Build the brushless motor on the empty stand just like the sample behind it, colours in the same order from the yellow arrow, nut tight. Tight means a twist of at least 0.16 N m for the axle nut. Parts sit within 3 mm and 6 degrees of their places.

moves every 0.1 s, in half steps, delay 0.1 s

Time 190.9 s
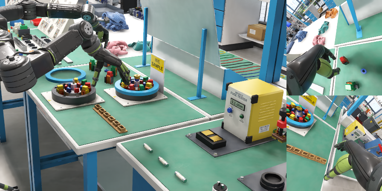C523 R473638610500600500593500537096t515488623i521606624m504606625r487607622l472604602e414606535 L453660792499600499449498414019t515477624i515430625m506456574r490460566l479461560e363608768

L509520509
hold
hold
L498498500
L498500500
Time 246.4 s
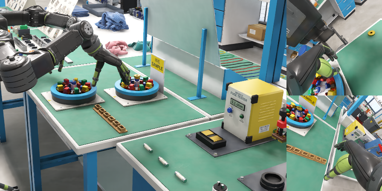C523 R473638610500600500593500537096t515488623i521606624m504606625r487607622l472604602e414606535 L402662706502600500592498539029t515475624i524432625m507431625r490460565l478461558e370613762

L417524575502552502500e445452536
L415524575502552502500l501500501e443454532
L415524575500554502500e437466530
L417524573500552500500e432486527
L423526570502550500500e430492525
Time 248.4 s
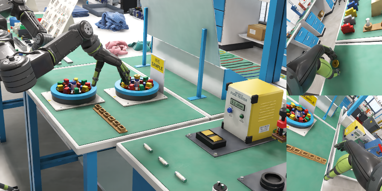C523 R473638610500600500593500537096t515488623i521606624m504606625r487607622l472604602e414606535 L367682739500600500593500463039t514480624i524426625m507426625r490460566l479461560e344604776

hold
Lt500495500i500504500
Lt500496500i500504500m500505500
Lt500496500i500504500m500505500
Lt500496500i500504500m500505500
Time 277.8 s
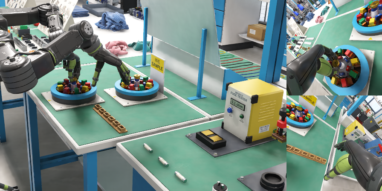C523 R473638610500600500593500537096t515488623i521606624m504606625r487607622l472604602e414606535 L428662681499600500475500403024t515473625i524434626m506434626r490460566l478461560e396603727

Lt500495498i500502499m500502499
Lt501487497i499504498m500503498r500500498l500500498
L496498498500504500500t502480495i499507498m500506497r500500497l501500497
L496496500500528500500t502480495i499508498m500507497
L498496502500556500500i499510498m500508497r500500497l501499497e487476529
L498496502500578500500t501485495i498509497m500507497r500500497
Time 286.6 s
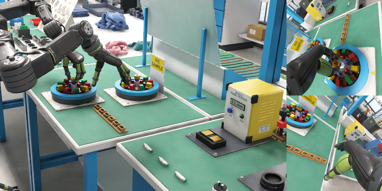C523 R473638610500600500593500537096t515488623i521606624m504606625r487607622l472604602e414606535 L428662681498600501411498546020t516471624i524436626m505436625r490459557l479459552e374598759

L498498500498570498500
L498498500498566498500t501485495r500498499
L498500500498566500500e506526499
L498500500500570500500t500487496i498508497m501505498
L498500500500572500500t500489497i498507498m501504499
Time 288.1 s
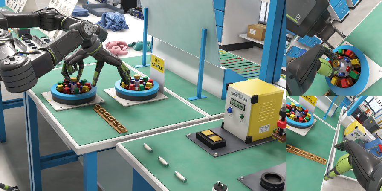C523 R473638610500600500593500537096t515488623i521606624m504606625r487607622l472604602e414606535 L428662681499600498598501522020t516472624i524437626m506436625r490457556l478458551e395610730

hold
hold
hold
L496498500502498498500t499491498i499505499m500503499
L496498500502492498500t500499500i500501500m500501500
L498500500502474498500t500502500i500498500m500498500e497496512
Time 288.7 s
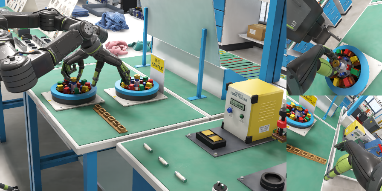C523 R473638610500600500593500537096t515488623i521606624m504606625r487607622l472604602e414606535 L428662681498600499599502513021t516472624i524437626m506436625r490457556l478458551e397610726

L498500500502454498500t500504500i500496500m500496500
L498498502502428500500t500507500i500490500m500492500r500501502l500501501
L498498504500406500500i500491499r500502504l501502503e467508570
L498500504500398500500t500503499i500495499r500501503l501502506
L496498504500396500500t499500500r500501506e448500582
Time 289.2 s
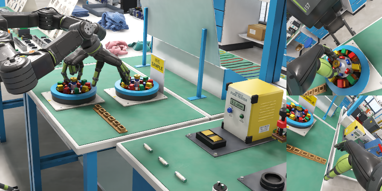C523 R473638610500600501593500537096t515488623i521606624m504606625r487607622l472604602e414606535 L428662680499600500580501560036t516479625i524428626m507429625r490458558l478459552e392611737

L496498500500396500500i500501500
L498496500500398498500r500500504l500500502e439482572
L498496500500398498500r500500502l500500502
L498498502500402498500r500500502e450452547
L498498500500416498500e468438525
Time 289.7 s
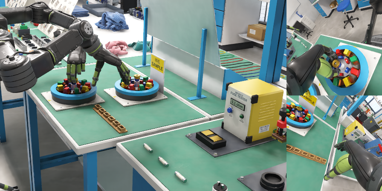C523 R473638610500600500593500537096t515488623i521606624m504606625r487607622l472604602e414606535 L428662680499600500497500600037t515479625i524427625m507428625r490459564l479461558e377607757

L498496500500430498500l500500501e479428510
L498496500498438498500r500501501
L498498500498440500500
L496496500500442500500e500480496
L496498500500440500500e504522502
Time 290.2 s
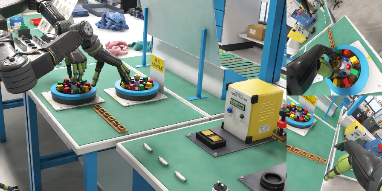C523 R473638610500600500593500537096t515488623i521606624m504606625r487607622l472604602e414606535 L428662680499600500436499577037t515479625i524428625m507428625r490460566l478461560e372591760

L496500500500434500500e510558503
L498500502500418500500e523570492
L500498502500404500500
L500496500500398500500
L498498498502398500500
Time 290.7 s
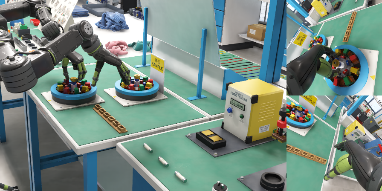C523 R473638610500600500593500537096t515488623i521606624m504606625r487607622l472604602e414606535 L428662681499600499402499518036t515479625i524428625m507428625r490460566l478461560e376602758

L498498498502396500500e568494415
L498498500502396502500e562490413
L498498500502398502500e553480410
L496498500502400502500
L496498500502408502500e533512432
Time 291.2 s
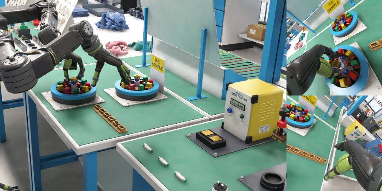C523 R473638610500600500593500537096t515488623i521606624m504606625r487607622l472604602e414606535 L429662681500600498428499430036t515479625i524428625m507428625r490460566l478461560e391601738

L494498501502426502500
L496500500502460502500
L496500500500488502500
hold
hold
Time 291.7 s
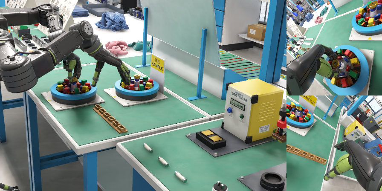C523 R473638610500600500593500537096t515488623i521606624m504606625r487607622l472604602e414606535 L429662681499600500473500404036t515479625i524428625m507428625r490460566l478461560e396604727

Lt500494500i500504500m500505500
hold
Li500504500
Lt500495500i500504500m500505500
Lt500495500i500504500m500505500
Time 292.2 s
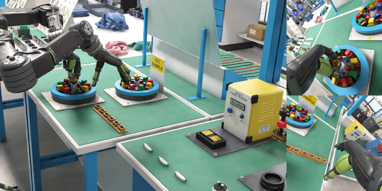C523 R473638610500600500593500537096t515488623i521606624m504606625r487607622l472604602e414606535 L428662681499600500473500404027t515474625i524432625m506433625r490460566l478461560e396604727

Lt500498500i500504500m500505500
Lt500500499i500504500m500499500
Lt500495499i499501500m500502499
L498498500500506500500t501488497i499503499m500505498r500499498l501500498
L496498500500530498500t501482495i499505498m499508497r500500497
L496500502500558498500t501486497m499507498l501500497
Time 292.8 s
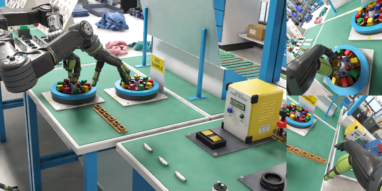C523 R473638610500600500593500537096t515488623i521606624m504606625r487607622l472604602e414606535 L428662681499600500469500405022t515471624i524435625m507435625r490460565l479461559e396604728

L498498502500584498500t501488497r500500497e475458549
L498498502500602500500t500487497r500500497l500500498
L498498502500610500500t500485495i499506498m500507497r500500497l500500498e451466575
L498498502500612500500t500483495i499507498m500508497r500500497l500500498
L498498502500612498500t500482494l501499498
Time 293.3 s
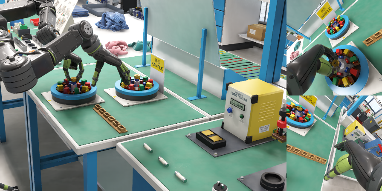C523 R473638610500600500593500537096t515488623i521606624m504606625r487607622l472604602e414606535 L428662681499600500408499462020t516471624i524435625m506436625r490460561l479460555e388596742

L498498502498610498500r500499497l500499498e435492571
L498498502498600500500t500483495l500499498
L498498502500588500500
L498498500498580500500t499484495r499499498l500499498
L498498500498572500500
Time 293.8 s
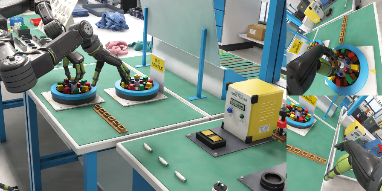C523 R473638610500600500593500537096t515488623i521606624m504606625r487607622l472604602e414606535 L428662681499600501414498550020t516470624i524435625m505435625r490459557l479459552e374593759

L500498500498564498500
L500498500500564498500r500498499e501532506
L500500500500568500500t499485496e509578505
L498500500500574500500t500483495e516606496
L498500502498580500500e526594479
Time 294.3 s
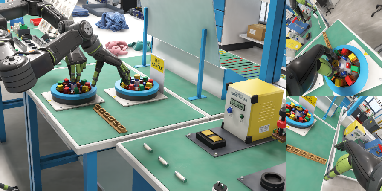C523 R473638610500600500593500537096t515488623i521606624m504606625r487607622l472604602e414606535 L428662680499600501460499592020t515471624i524436625m505436625r490457556l478458551e372600761

L498500500500592500500
L496500500500606500500t499483495
L496500500500612502500
L496500500500612502500e566504415
L496500498500614500500
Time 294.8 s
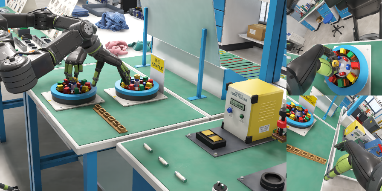C523 R473638610500600500593500537096t515488623i521606624m504606625r487607622l472604602e414606535 L428662681500600499548501588020t515471624i524436625m505436625r490457556l478458551e383615750

L496500498502612500500e555474408
L496498498502600500500e548464415
L494498503504584500500
L494498503502550500500t495482495i499508498m501506498
L494498505502520502500
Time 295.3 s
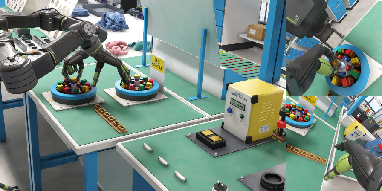C523 R473639610500600500593500537096t515488623i521606624m504606625r487607622l472604602e414606535 L429662680500600499598500519019t516471625i524435625m505439624r490457556l478458551e396610729

hold
L494498505504502500500
hold
hold
L494498505502498500500t497487496i499506499m500503499
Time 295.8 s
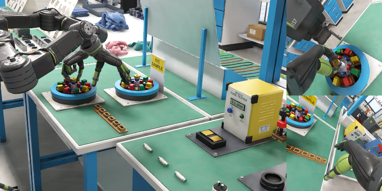C523 R473638610500600500593500537096t515488623i521606624m504606625r487607622l472604602e414606535 L429662680500600499599501516020t516471625i524435625m506438625r490457556l478458551e396610727

L494498505502492500500t499495499i500502500m500501500
L494498505502476502500t500501500i500499500m500499500
L494498505502456502500t500503500i500497500m500497500e490500525
L496498504502432500500t501504500i500494500m500495500
L496498504502414500500t500507499i500492500m500490500r500502504l500500503
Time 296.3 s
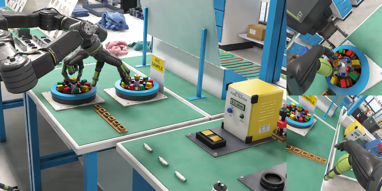C523 R473638610500600500593500537096t515488623i521606624m504606625r487607622l472604602e414606535 L428662680499600499592501539025t515475625i524433625m506436625r490457556l478458551e395610731

L496500504502408500500i500496500l500501503e461506570
L496498502502410500500t499503499m501495500r500502507l501502506
L496498502500418500500
L496498502498430500500t500499500r500500504l500500503e459494552
L496498502500458500500r500500502l500500502
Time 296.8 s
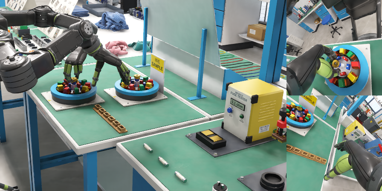C523 R473638610500600500593500537096t515488623i521606624m504606625r487607622l472604602e414606535 L428662680500600500537500593037t515480624i524428625m506428625r490459563l479460557e384611749

L498498500500486500500r500500502l500500502
L498498500r500500502l501501502
hold
hold
hold
hold
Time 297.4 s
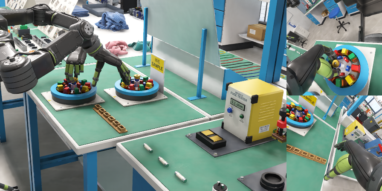C523 R473638610500600500593500537096t515488623i521606624m504606625r487607622l472604602e414606535 L428662681499600500525501597037t515479624i524428625m507428625r490459566l479461560e381610753

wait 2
Lt500496500i500505500m500504500
hold
Lt500496500i500505500m500505500
Lt500496500i499505500m500505500
Li500505500
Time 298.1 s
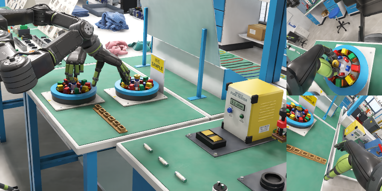C523 R473638610500600500593500537096t515488623i521606624m504606625r487607622l472604602e414606535 L428662681499600500525500597028t516475624i524433625m507432625r490459566l479461560e381610753

Lt499497500i500505500m500505500
Lt499496500i500500499m499500500
L496500502t500493499i499504499m500503499
Lt502477492i498512496m499510495r500500498l500500498
Lt504465484i497520493m499518491r500500497
Lt505462482i497521492m499520491l501500497
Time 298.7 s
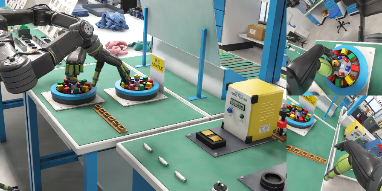C523 R473638610500600500593500537096t515488623i521606624m504606625r487607622l472604602e414606535 L428662681500600500525500597020t515471624i524437625m506435625r490459565l479461559e381610753

Li496521492m500520491r500500497
L498498498500502500500m500520491r500500497l501499497
L500498498502506500500t505463482
L500498498502516500500r500500497l500500498
L500498498500530500500l500500498
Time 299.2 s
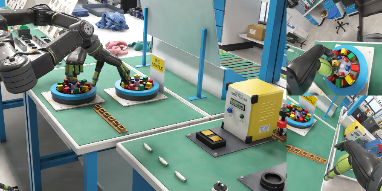C523 R473638610500600500593500537096t515488623i521606624m504606625r487607622l472604602e414606535 L428662681499600501529500596018t516470624i524438625m506436625r490459560l479460555e382610752

L500498498500538500500r500499497l500500498
L498498498500540500500
L496498500500532500500t500463482i497522491m500517492l500499498
L496498500500518500500
Lt496462482r499499499
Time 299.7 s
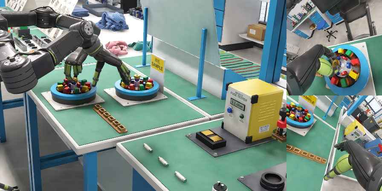C523 R474639610500600500593500537096t515488623i521606624m504606625r487607622l472604602e414606535 L428662680499600500556500583017t522470624i524437625m506439624r490459557l479460552e387612745

hold
Lt495462481i496521491l500499499
L494498503500508500500
L496498502500520500500t494462482r500499499
L496498502500528500500e516492476
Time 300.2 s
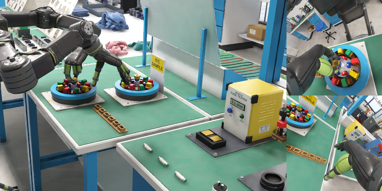C523 R473638610500600500593500537096t515488623i521606624m504606625r487607622l472604602e414606535 L428662680499600500560500580017t522470624i524437625m506438624r490458556l478458551e387612745

L496498502500530498500t493462482
L498498500500530498500
L500498498500528500500t493463482i497518493
L500498498500524500500
L502498498500518500500
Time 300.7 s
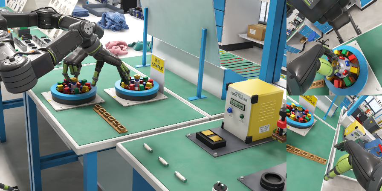C523 R473638610500600500593500537096t515488623i521606624m504606625r487607622l472604602e414607535 L428662681499600501578500562015t520469624i525441624m507436625r490457556l478458551e391611739

L503498494500512498500t493465482i496513494m498520490
L501498494500506498500
hold
Lt492466483m502522490
hold
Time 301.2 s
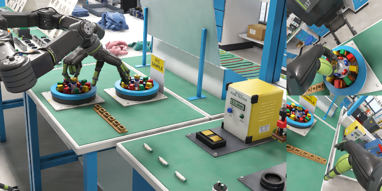C523 R473638610500600500593500537096t515488623i521606624m504606625r487607622l472604602e414607535 L427662682499600501582500557013t520467623i523442624m503436625r490457556l478458551e392611737

hold
L505496489t491467483i498512495m494520490
L507496487498506498500
L508496481498514498500t503468483i498511495
L508496479498520498500
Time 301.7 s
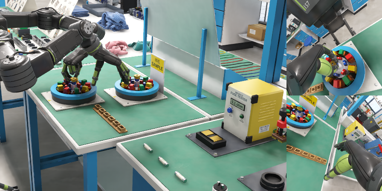C523 R473638611500600500593500537096t515488623i521606624m504606625r487607622l472604602e414607535 L427662683499600501584500554008t516464622i522448622m510434626r490457556l478458551e392611737

L506496477498520498500
L508496479498512496500t498474486i498512495m496523490
L510496483498504496500t496482491i498515495
Li498516494
L513496487t495481490i497518493m494521490
